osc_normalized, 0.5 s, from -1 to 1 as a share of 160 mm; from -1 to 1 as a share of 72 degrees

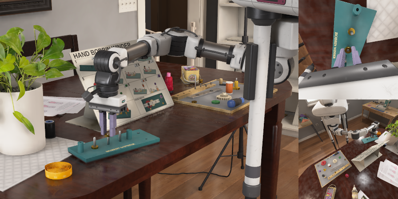R 281 586 61, 1 1 -100, 75 66 2, 21. Base. Camera -1139 999 583, 90 -35 -27, -37 -93 -1

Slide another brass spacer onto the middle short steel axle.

[0.001, 0.000, -0.084, 0.000, 0.000, 0.000, 0.99, 0.000, 0.000, 0.000]
